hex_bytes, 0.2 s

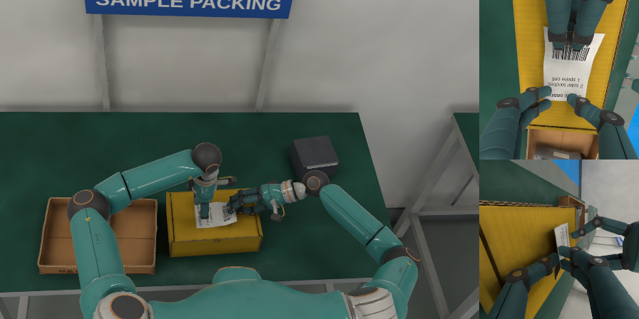R 135 1357 886, -87 48 -8, -48 -88 -4, 0, tips 0 -7 144, 12 5 146, -12 7 146. L 49 1354 882, 1 100 5, 14 5 -99, 23, tips 0 20 145, 12 -19 146, -12 -19 146. Base. Camera 2250, 9 79 61, 99 -11 0

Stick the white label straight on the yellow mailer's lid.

800800800800800800FFF800800800800800800800800800800808897800800800D1A800800800800800800800800800800800800
